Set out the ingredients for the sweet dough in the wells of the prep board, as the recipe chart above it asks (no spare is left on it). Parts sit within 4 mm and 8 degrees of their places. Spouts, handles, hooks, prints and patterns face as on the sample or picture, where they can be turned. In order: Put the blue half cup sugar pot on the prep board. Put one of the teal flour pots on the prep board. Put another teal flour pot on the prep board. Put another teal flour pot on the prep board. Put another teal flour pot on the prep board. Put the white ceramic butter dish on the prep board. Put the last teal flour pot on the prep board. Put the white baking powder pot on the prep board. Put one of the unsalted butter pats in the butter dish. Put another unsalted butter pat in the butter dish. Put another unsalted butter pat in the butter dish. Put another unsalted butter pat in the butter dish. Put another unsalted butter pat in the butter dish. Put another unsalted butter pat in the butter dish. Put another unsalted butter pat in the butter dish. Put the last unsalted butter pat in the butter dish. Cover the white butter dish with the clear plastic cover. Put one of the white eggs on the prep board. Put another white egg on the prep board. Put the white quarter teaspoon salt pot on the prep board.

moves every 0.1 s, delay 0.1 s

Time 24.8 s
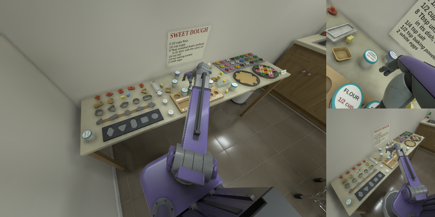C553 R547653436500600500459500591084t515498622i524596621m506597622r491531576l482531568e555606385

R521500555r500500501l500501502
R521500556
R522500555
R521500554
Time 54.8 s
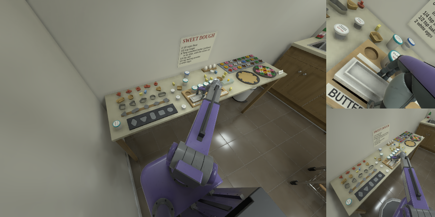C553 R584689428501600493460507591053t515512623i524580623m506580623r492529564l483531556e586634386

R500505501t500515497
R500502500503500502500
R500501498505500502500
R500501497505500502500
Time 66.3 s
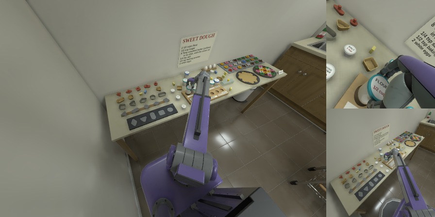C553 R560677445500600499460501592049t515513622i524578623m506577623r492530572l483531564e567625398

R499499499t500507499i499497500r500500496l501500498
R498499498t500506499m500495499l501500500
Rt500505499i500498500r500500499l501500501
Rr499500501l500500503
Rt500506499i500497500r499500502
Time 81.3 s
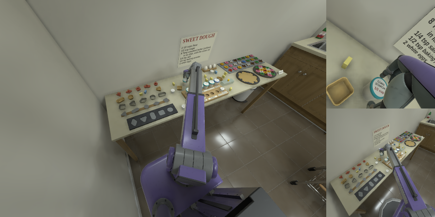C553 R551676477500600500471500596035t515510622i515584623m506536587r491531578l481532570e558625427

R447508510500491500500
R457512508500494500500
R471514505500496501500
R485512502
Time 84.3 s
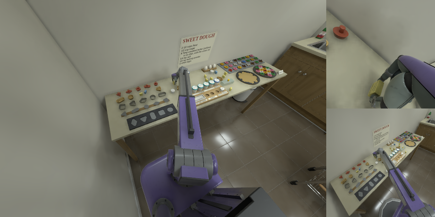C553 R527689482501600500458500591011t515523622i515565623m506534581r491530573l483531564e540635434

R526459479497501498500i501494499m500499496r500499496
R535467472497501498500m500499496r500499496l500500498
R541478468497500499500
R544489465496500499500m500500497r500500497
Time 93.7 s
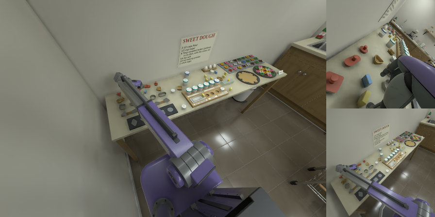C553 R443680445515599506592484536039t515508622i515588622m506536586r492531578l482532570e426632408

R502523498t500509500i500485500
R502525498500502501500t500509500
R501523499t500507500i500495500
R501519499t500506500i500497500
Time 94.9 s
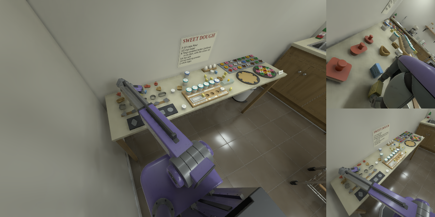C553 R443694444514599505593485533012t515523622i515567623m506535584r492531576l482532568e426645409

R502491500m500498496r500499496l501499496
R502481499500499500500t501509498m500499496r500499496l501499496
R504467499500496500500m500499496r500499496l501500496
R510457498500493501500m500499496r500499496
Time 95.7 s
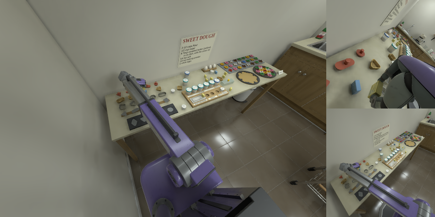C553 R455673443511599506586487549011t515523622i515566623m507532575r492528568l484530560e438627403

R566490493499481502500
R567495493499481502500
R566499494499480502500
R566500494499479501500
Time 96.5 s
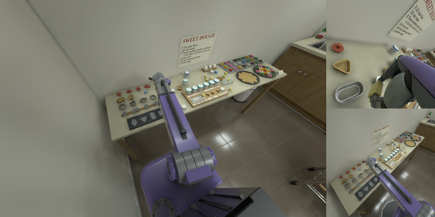C553 R505670439503600505547494588011t515523622i515566623m507533573r492529566l483531558e496621386

R566499494498478501500
R565499494498478501500
R566499494498478500500
R566499494497479500500
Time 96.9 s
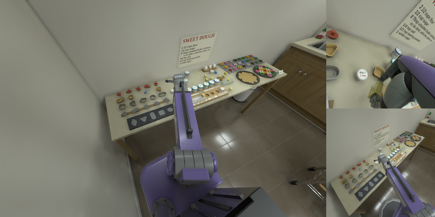C553 R531670436500600503519498598011t515523622i515566623m507533573r492529566l483531558e525620382

R565500494497479499500
R565500494498479499500
R565499494498480499500
R565499494497481499500
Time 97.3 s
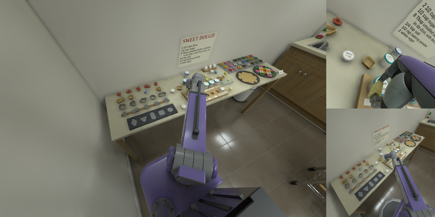C553 R557670434500600499491501600011t515523622i515566623m507533573r492529566l483531558e553619382

R564501494497483499500
R561504494498484499500
R550513495499486499500
R535523497499489499500
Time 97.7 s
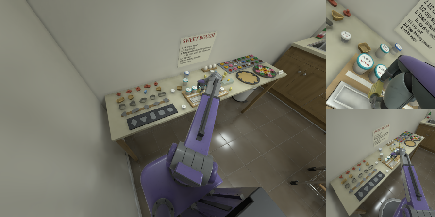C553 R584672431501600496466504594011t515523622i515566623m507533573r492529566l483531558e584620386

R517526498499494499500
R506523499
R500513499
R499505499500500500500
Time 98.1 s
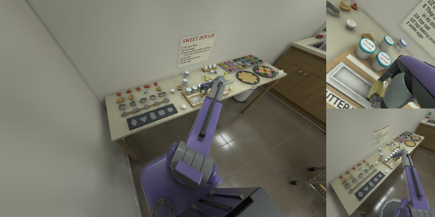C553 R588681431502600496461505592011t515523622i515566623m507533573r492529566l483531558e589627387

hold
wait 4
R498499500
hold
hold
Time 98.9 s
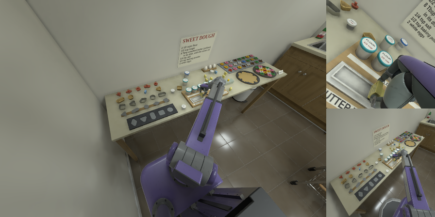C553 R588681431502600496461505592011t515523622i515566623m507533573r492529566l483531558e589628387

hold
R501503501498501499500
R502506503496502498500
R501508503498502499500
R500507501501500500500
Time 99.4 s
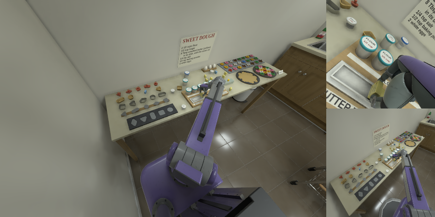C553 R588683431503600493462508592011t515523622i515566623m507533573r492529566l483531558e589628389

R500505498507500503500
R502504496512500505500
R503504494514500506500
R503503495511500505500
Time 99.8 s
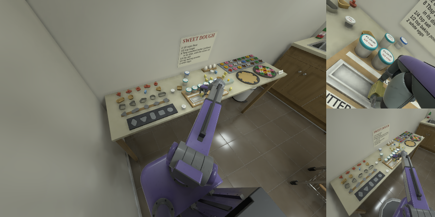C553 R589685431500600501462499593011t515523622i515566623m507533573r492529566l483531558e590632385

R502502497506500503500
hold
hold
hold
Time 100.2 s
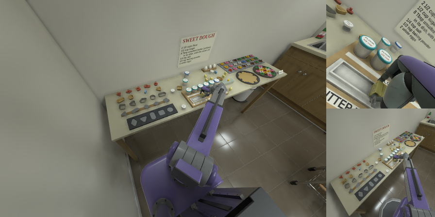C553 R589686431495599511462488592011t515523622i515566623m507533573r492529566l483531558e593636380

Rt501507499i501495499
R499498499t500502500i500498500r500500499
Rt500499500i499500500r500500501l499500500
Ri500501500r499500500l499500500
Rt500499500r500500499l501500500
R500498500i500501500r500500499l501500500
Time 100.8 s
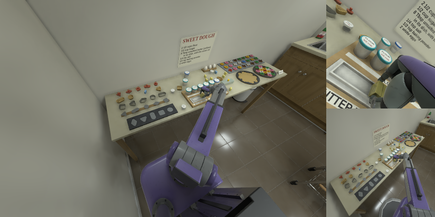C553 R589686431495599511462488592014t515521622i515567623m507533573r492529566l482531558e592636380

R500492500t500497500i500503500
R500484500t500494499i500508500m500501503r500500503l500500502
R499472500t500492500i500512500m500502505r500501507l500500508
R499464500t500491500i500512500m500502509l500500505
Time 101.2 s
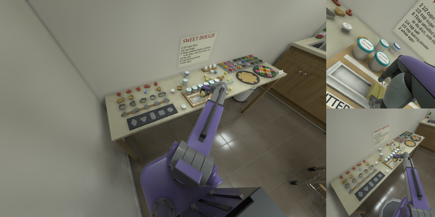C553 R589682431495599511462488592021t515517622i515573623m507534575r492529568l483531559e592633380

R499466500t500494500m500501506r499502505l500501508
R500475499t501498500r499501503l500501506
R500486499t500501500m499501505r500501503l500501502
Rr500500502l500501502
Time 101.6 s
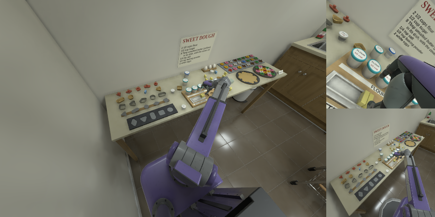C553 R589670431495599511462488592033t515511622i515582623m507535582r491531575l482532567e592623380

Rm500501504r500500502l500501502
hold
Rl500500502
B500499500
B499495500
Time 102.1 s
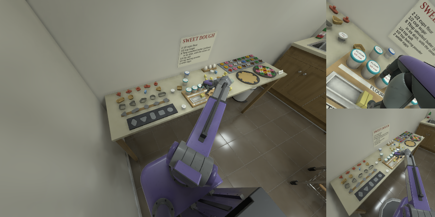C553 R589670431495599511462488592032t515512622i515583623m507536586r491531578l482532569e592622380

Rl500500501 B497490500
B496484500
B495479500
B494473500
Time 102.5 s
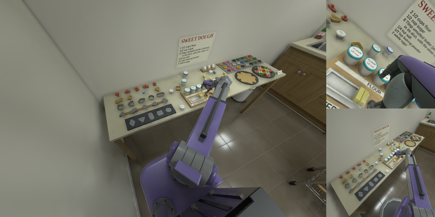C553 R594672430495599511463488592032t515512622i515583623m507536586r491531578l482532570e595624380

B492468500
B491463500
B490459500
B488454501
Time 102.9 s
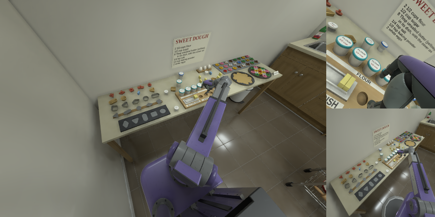C553 R593672430495599511461488592032t515512622i515583623m507536586r491531578l482532570e594624379

B487450501
B487446500
B487444500
B485441500
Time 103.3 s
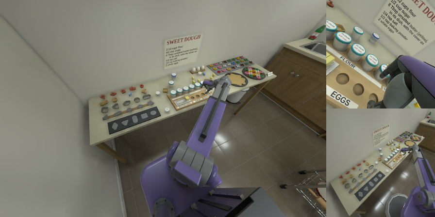C553 R596665437495599511461488591032t515512622i515583623m507536586r491531578l482532570e597617386

B484438500
B484436500
B484434501
B484433501
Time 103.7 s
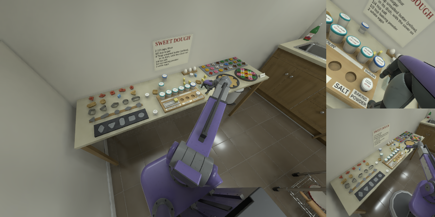C554 R594672432495599511462488592032t515512622i515583623m507536586r491531578l482532570e593625381

B483431500
B483431500
B483432501
B483432501
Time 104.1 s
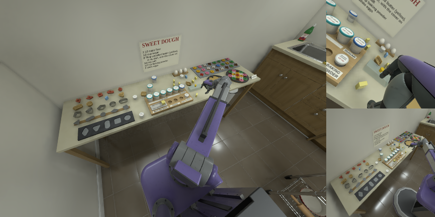C554 R594674430495599510460488591032t515512622i515583623m507536586r491531578l482532570e594626379

B483433500
B484434500
B484435500
B485438500
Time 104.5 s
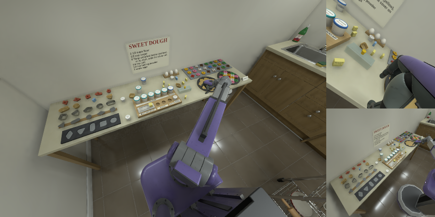C553 R599669434495599511461488591032t515512622i515583623m507536586r491531578l482532570e599622383

B486441500
B486443501
B487447501
B488452500
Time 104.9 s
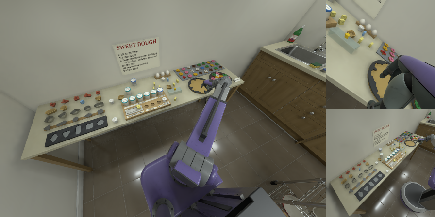C553 R594672428495599511462488592032t515512622i515583623m507536586r491531578l482532570e597624378

B489456500
B490461500
B491465500
B493469500
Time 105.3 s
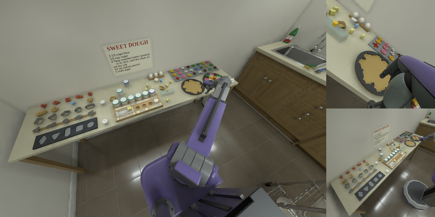C553 R595669431495599511463488592032t515512622i515583623m507536586r491531578l482532570e596621380

B494474500
B495480500
B496486500
B498491500
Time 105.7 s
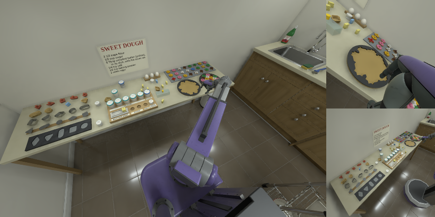C553 R592671430495599511462488592032t515512622i515583623m507536586r491531578l482532570e594623379

hold
hold
hold
hold
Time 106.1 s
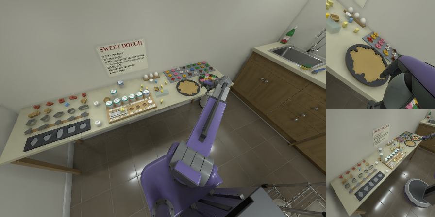C554 R589675431495599511462488592032t515512622i515583623m507536586r491531578l482532570e592628380

hold
R492500499500501500500t500498500i500502500
R482502499500503500500
R468504499499506500500
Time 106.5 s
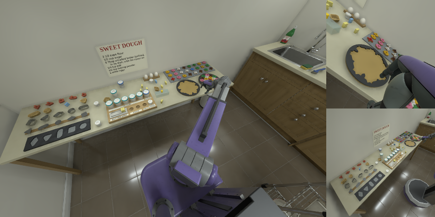C553 R590671430495599511463488592034t515511622i515584623m507536586r491531578l482532570e594623379

R457506500499509499500
R448507500498512499500
R444507500498514499500
R443507499498515500500
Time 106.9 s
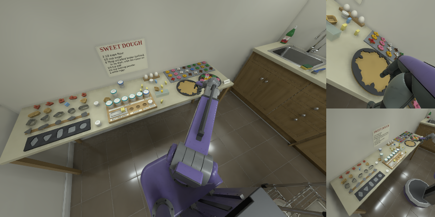C553 R573674430497600509476491597035t515510622i515585623m507536586r491531578l482532570e577625377

R442507499498515500500
R442508497498516500500
R442507496498516500500
R442507494498516500500
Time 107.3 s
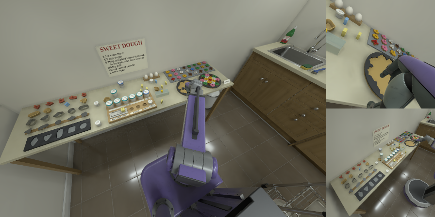C553 R550677429500600506497494600035t515510622i515585623m507536586r491531578l482532570e553626374

R443507493498515500500
R444507492498515500500
R444507490498515501500
R444507489498514501500
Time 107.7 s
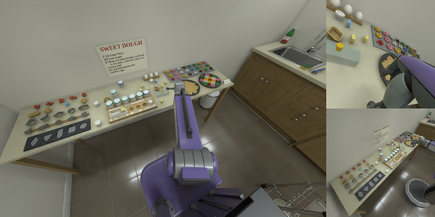C553 R528680426501600503517497598035t515510622i515585623m507536586r491531578l482532570e529628372

R445508488498513501500
R449507488498512501500
R454506489498510501500
R463505491499506501500
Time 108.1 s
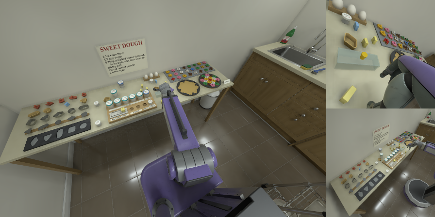C553 R507683422501600501535499594035t515510622i515585623m507536586r491531578l482532570e508630370

R475504494499503501500
R488502497
R496500499
hold
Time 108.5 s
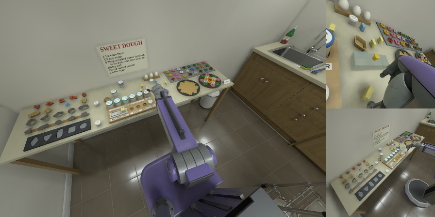C553 R498685420500600500539500592035t515510622i515585623m507536586r491531578l482532570e498631369

hold
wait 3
R502500500
hold
hold
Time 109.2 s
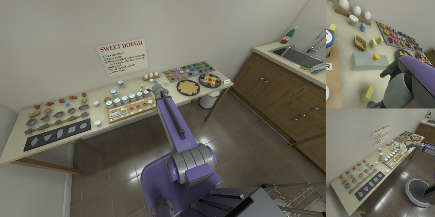C553 R498685420500600500538500592035t515510622i515585623m507536586r491531578l482532570e498631369

R501499500
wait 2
R501511499t500504500i499497500
R501522499501501500500t500507500i499493500
R500526499t500510500i500491500
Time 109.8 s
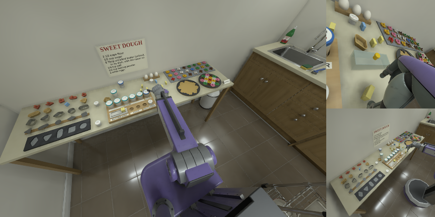C553 R498687420500600500538500592032t515512622i515583623m507536586r491531578l482532570e498632369

R500522500t500509500i500490500
R500516500i500489500
R501510500t500504500i500495500
Rt500504500i500495500
